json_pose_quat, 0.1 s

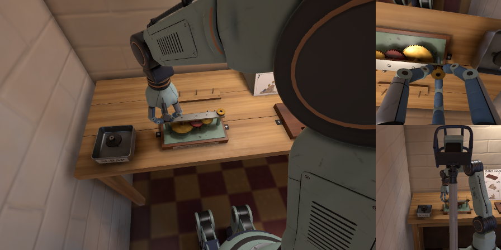R 402 228 113, 0 1 -100, 41 91 1, 22, tips 0 -19 146, 16 9 146, -16 11 146. Base. Camera 52 201 575, 55 -8 -83, -14 -99 0
{"arm": {"position": [0.402, 0.228, 0.113], "rotation": [0.000, 0.209, 0.978, 0.003], "gripper": 0.022, "thumb": [0.000, -0.019, 0.146], "index": [0.016, 0.009, 0.146], "middle": [-0.016, 0.011, 0.146]}, "base": [0.000, 0.000, 0.000]}

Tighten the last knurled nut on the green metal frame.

{"arm": {"position": [0.401, 0.229, 0.113], "rotation": [-0.001, 0.431, 0.902, 0.005], "gripper": 0.007, "thumb": [0.000, -0.007, 0.141], "index": [0.001, 0.001, 0.138], "middle": [-0.003, 0.000, 0.139]}}
